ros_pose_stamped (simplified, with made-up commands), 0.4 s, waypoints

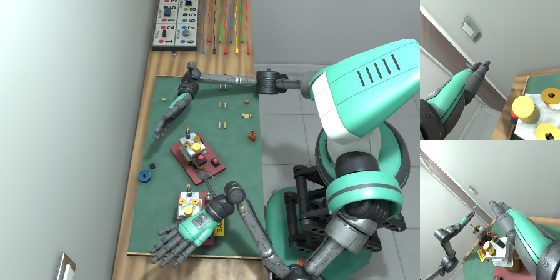R 580 -52 185, -47 87 -14, 87 48 7, 30, tips 56 104 75, 26 144 96, 4 154 102, -18 144 97, -40 123 85. L 584 315 125, 36 31 -88, -67 -57 -47, 29, tips 55 -104 74, 26 -143 97, 4 -153 102, -18 -145 97, -40 -122 85. Base. Camera 485 663 1157, 2 -57 -82, -100 -3 0
right_pose: {position: {x: 0.5799, y: -0.0519, z: 0.1851}, orientation: {x: -0.363, y: -0.661, z: -0.358, w: 0.551}}
right_gripper: {position: 0.0300}
right_thumb: {thumb_x: 0.0557, thumb_y: 0.1037, thumb_z: 0.0749}
right_index: {index_x: 0.0264, index_y: 0.1438, index_z: 0.0963}
right_middle: {middle_x: 0.0045, middle_y: 0.1536, middle_z: 0.1016}
right_ring: {ring_x: -0.0177, ring_y: 0.1443, ring_z: 0.0974}
right_little: {little_x: -0.0401, little_y: 0.1228, little_z: 0.0853}
left_pose: {position: {x: 0.5843, y: 0.3154, z: 0.1251}, orientation: {x: -0.881, y: 0.406, z: -0.101, w: 0.221}}
left_gripper: {position: 0.0292}
left_thumb: {thumb_x: 0.0553, thumb_y: -0.1040, thumb_z: 0.0744}
left_index: {index_x: 0.0265, index_y: -0.1431, index_z: 0.0969}
left_middle: {middle_x: 0.0042, middle_y: -0.1532, middle_z: 0.1020}
left_ring: {ring_x: -0.0180, ring_y: -0.1448, ring_z: 0.0975}
left_little: {little_x: -0.0396, little_y: -0.1224, little_z: 0.0848}
base: {forward: 0.0000, left: 0.0000, turn_left: 0.000}

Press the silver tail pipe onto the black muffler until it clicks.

right_pose: {position: {x: 0.5773, y: -0.0417, z: 0.1773}, orientation: {x: -0.296, y: -0.803, z: -0.273, w: 0.439}}
right_gripper: {position: 0.0295}
right_thumb: {thumb_x: 0.0551, thumb_y: 0.1044, thumb_z: 0.0743}
right_index: {index_x: 0.0263, index_y: 0.1437, index_z: 0.0963}
right_middle: {middle_x: 0.0045, middle_y: 0.1529, middle_z: 0.1022}
right_ring: {ring_x: -0.0177, ring_y: 0.1444, ring_z: 0.0973}
right_little: {little_x: -0.0394, little_y: 0.1220, little_z: 0.0857}
left_pose: {position: {x: 0.5849, y: 0.3158, z: 0.1245}, orientation: {x: -0.881, y: 0.406, z: -0.101, w: 0.221}}
left_gripper: {position: 0.0294}
left_thumb: {thumb_x: 0.0553, thumb_y: -0.1041, thumb_z: 0.0743}
left_middle: {middle_x: 0.0044, middle_y: -0.1530, middle_z: 0.1022}
base: {forward: 0.0001, left: 0.0001, turn_left: 0.000}
